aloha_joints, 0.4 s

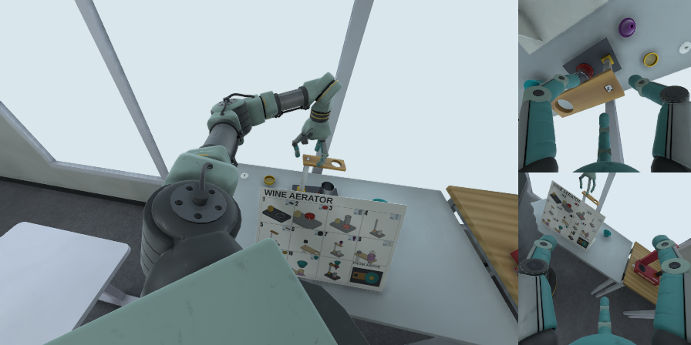R joints 10 63 32 125 -89 97 -138, 361 -295 438, 39 82 -42, 89 -46 -5, 142, tips 0 -82 147, 71 41 147, -71 41 147. L joints 67 65 -59 82 -143 122 118, 491 500 219, 1 -1 -100, -84 55 -1, 81, tips 0 48 146, 42 -25 147, -42 -25 147. Torso joints 448. Base. Head 63 44. Camera 62 74 687, 32 64 -70, 89 -45 0
[1.176, 1.133, -1.022, 1.428, -2.492, 2.126, 2.061, 0.57, 0.000, 0.048, 0.146, 0.042, -0.025, 0.147, -0.042, -0.025, 0.147, 0.180, 1.094, 0.564, 2.185, -1.547, 1.695, -2.416, 1.00, 0.000, -0.082, 0.147, 0.071, 0.041, 0.147, -0.071, 0.041, 0.147, 0.448, 0.000, 0.000, 0.000, 1.103, 0.769]

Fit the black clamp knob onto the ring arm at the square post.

[1.335, 1.138, -1.086, 1.419, -2.532, 2.271, 1.978, 0.58, 0.000, 0.049, 0.146, 0.042, -0.024, 0.147, -0.043, -0.025, 0.147, 0.180, 1.094, 0.563, 2.185, -1.547, 1.695, -2.416, 1.00, 0.000, -0.082, 0.147, 0.071, 0.041, 0.147, -0.071, 0.041, 0.147, 0.448, 0.000, 0.000, 0.000, 1.102, 0.769]
